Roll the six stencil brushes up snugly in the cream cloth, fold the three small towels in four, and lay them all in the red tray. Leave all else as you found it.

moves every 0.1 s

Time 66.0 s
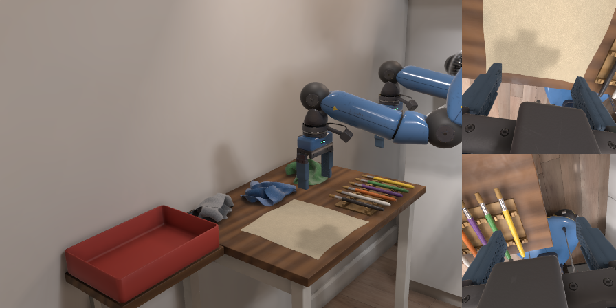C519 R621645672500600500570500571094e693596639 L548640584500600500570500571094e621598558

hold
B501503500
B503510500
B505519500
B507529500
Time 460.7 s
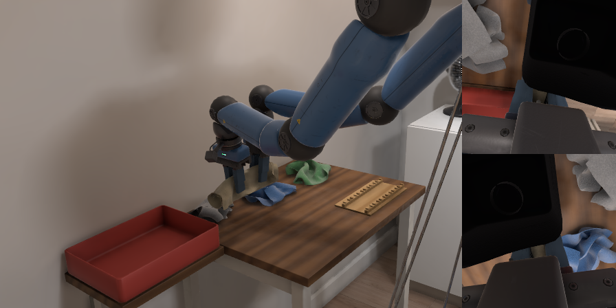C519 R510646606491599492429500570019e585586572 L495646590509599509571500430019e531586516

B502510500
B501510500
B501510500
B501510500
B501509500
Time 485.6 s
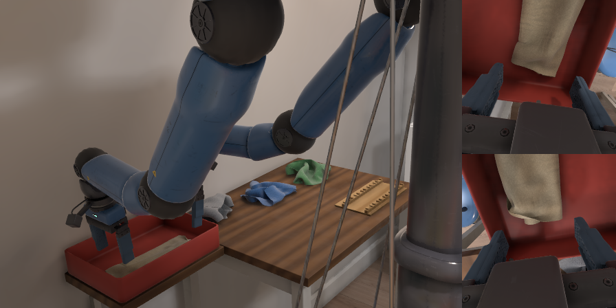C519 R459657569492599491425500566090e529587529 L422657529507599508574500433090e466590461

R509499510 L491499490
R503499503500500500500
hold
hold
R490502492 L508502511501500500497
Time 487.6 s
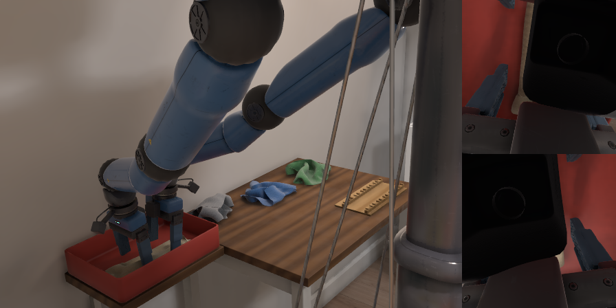C519 R446669560492599491427500569080e513573531 L431669544508599509573500431079e464578476

hold
hold
R500500500
R500502500 L500502499
R500503500 L500503499
R500503500 L500503500
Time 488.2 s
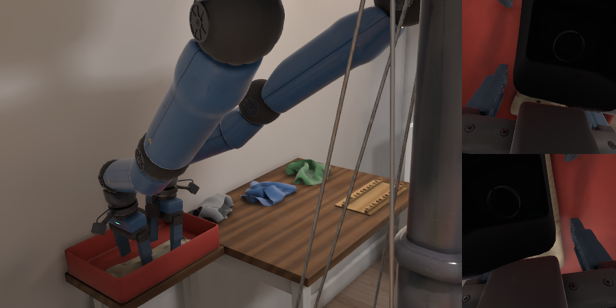C519 R446670560492599491427500569080e510569532 L431669544508599509573500431079e464578477

R501502500 L500503500
R501502499500501500500e498496502 L500504500
R501502500e498496502 L500503500
L500502500
L501503499
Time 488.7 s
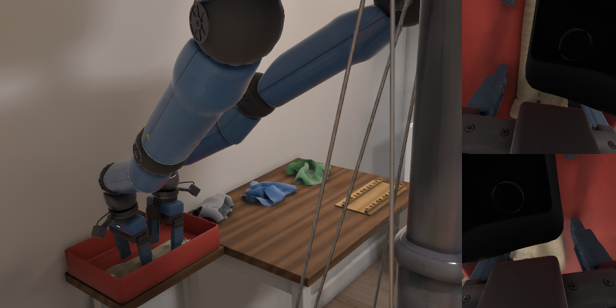C519 R446671560492599492428500569080e509567533 L431671544508599509573500431079e463576478

R500499499
hold
hold
hold
Re497494502 L500499500
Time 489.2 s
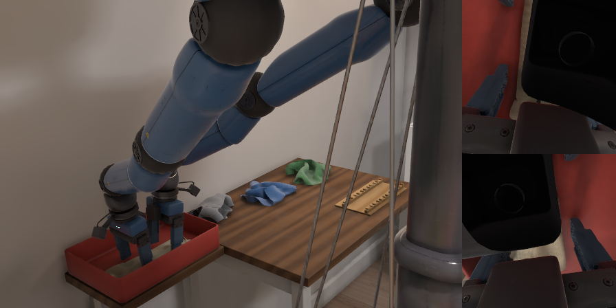C519 R446671560492599491428500569080e509566533 L431672544508599509573500431079e463575479

Re493489504
Re492488505
Re494491504
Re496495503 L500500500
R500500500
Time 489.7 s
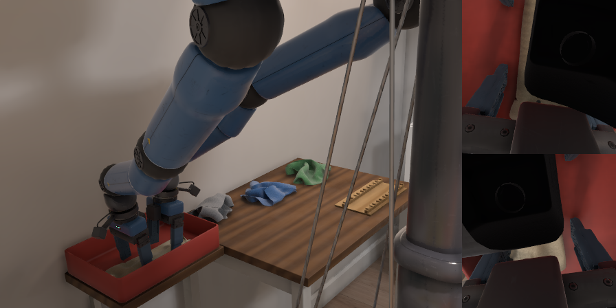C519 R446671560492599491428500569080e505562535 L431672544508599509573500431079e464578477

hold
hold
R500499500 L500496500
R500498500 L500493500
L501495499
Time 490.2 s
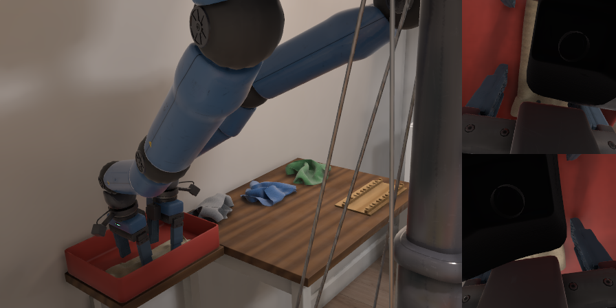C519 R446670560492599492428500569080e505561535 L431670544508599509573500431079e464579476

hold
R500499500
hold
hold
R500500500499499500500e501503500 L500499500e500503499
Re500503501 Le500505498
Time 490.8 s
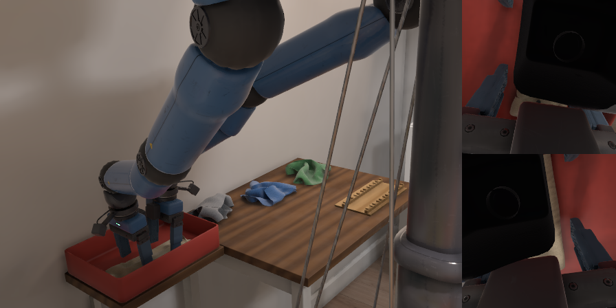C519 R446670560492599491427500569080e505561535 L431670544508599509573500431079e465580476

R500500501500500500500
hold
R500500500
hold
hold
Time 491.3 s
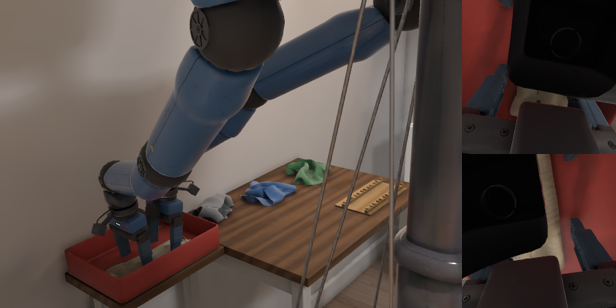C519 R446670560492599491427500569080e505562535 L431670544508599509573500431079e465581475

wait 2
R499499500
R498499500
R498499501
R497498501
R498497501e509517495
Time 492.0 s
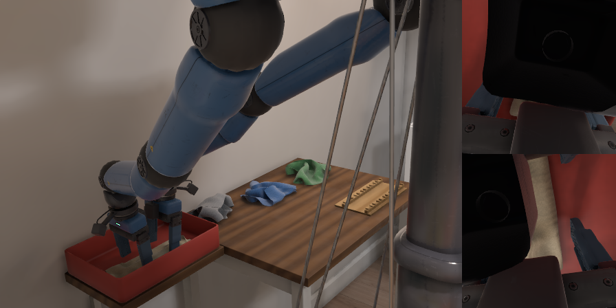C519 R445670560492599491427500569080e508566534 L431670544508599509573500431079e465581475

R499496500e512522493
R500494499e514523492
R501493499
R504493498
R505492497
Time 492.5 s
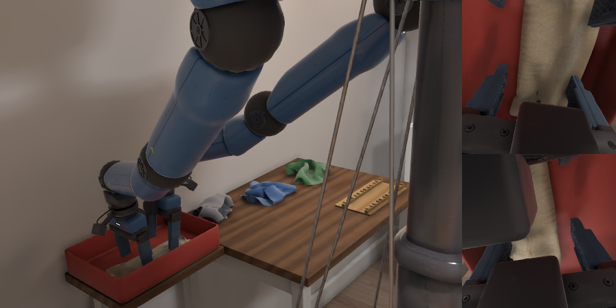C519 R445667560492599491427500569080e515578530 L431670544508599509573500431079e465582475

R505493497
R503494498
R502496499
hold
R501500500
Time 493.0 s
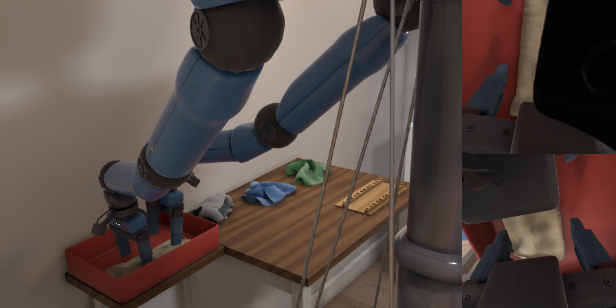C519 R447664559492599491427500569080e519583527 L431670544508599509573500431079e465582475

hold
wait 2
R500499499
Re502507498 L500499500e501507498
R500499500e504514498 Le502515495
Re504518498 Le503520494
